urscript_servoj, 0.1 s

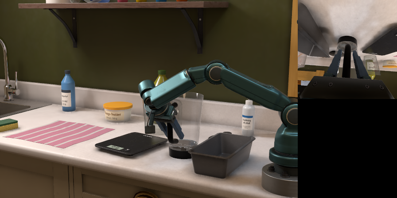R joints -22 56 65 -41 81 126, 375 -45 996, 0 -69 -72, 100 0 0, 36. Camera -284 1220 1391, 50 -84 -19, -86 -51 -1
servoj([-0.3765, 0.9827, 1.1376, -0.7095, 1.4147, 2.2070])
rq_move(141)

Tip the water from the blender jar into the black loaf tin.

sync()
